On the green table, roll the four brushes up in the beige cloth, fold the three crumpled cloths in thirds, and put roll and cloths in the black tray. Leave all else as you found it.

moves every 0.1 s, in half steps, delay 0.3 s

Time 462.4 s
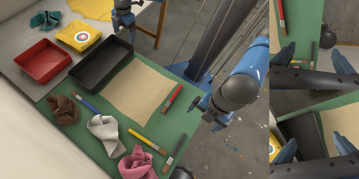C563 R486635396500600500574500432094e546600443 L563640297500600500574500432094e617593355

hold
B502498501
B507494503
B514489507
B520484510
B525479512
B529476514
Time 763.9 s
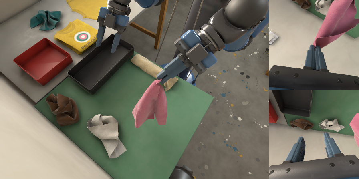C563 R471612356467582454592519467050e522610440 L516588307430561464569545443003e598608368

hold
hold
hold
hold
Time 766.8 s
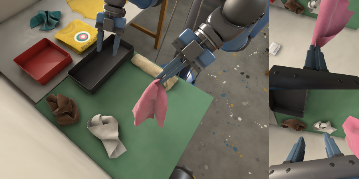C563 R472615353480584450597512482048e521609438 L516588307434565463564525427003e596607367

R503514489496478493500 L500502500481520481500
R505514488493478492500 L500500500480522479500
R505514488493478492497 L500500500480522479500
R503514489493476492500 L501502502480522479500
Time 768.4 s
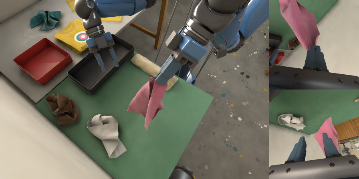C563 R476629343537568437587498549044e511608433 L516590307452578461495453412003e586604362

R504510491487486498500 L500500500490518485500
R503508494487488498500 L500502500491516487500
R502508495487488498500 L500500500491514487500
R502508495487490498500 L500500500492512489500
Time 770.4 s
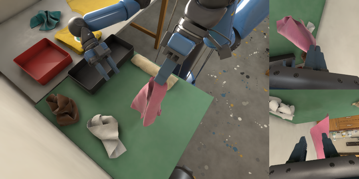C563 R478634339558549435571509570041e505606428 L516591307462583459455445430003e582602361

hold
hold
hold
hold
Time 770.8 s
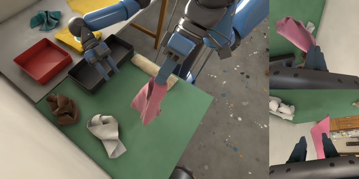C563 R478634339558549435571508570041e505606428 L516591307462583459455445430003e582602361

hold
R498498505501500502500 L484500495
R498496513502500504500 L466500491497500499500
R495498516503500505500 L455500488496502497500
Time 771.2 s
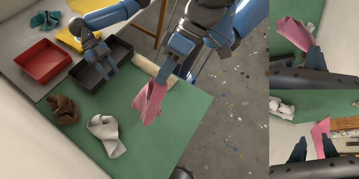C563 R478634339558549435571508570041e505606428 L516591307462583459455445430003e582602361

R496498518503500505500 L452502487498502496500
R497498520505498504500 L449504487498500496500
R498496522506498506500 L452504487495500496500
R498496522506500506500 L454502486
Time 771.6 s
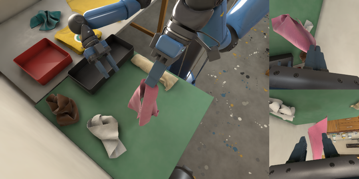C563 R477634342557552436571510570041e505606429 L509591305463583458454444431003e578600360

R499496523504500507500 L457504487496500497500
R501498522505500509500 L460506490496500497500
R503498521507500508500 L466506491
R505498518506500506500 L476508493499502498500
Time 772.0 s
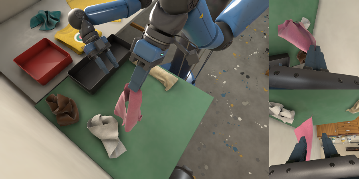C563 R476633346555556438570510571041e507607431 L498592302465583456452444432003e571597358

R506500515506498506500 L486508496
R509500513507498508500 L500512500499500498500
R512500514507500508500 L513516502501500497500
R512500514506500506500 L525522504504500498500
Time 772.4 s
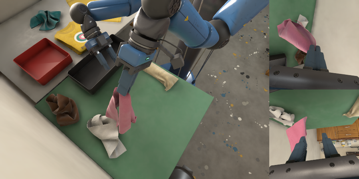C563 R477633351551563441569511572041e510608434 L491594300466583455451444433003e567594357

R511502512506498506500 L536528508507500496500
R513502511507498508500 L546536509508500493500
R515502510507498508500 L552540508508500493500
R515504510507498508500 L558546510510500493500
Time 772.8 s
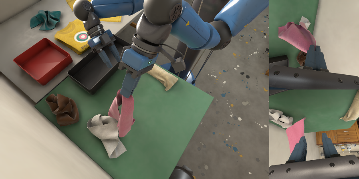C563 R479633354548567444568511572041e512608435 L495598301468584457450446432003e569595358

R515506510507498508500 L559546511511500492500
R513506511508500507500 L559546511511500492500
R515504510507500505500 L559546511510500493500
R514504508506498506500 L556544511510500493500
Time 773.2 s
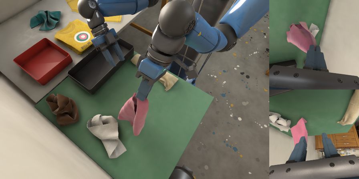C563 R483634356544574449566512574041e516609437 L508609303473589464447455428003e579601360

R514506508507498508500 L550540509508500493500
R513504507507498508500 L548538508508500493500
R515504506508498507500 L546538509508500493500
R515506506507500505500 L546540509508500493500
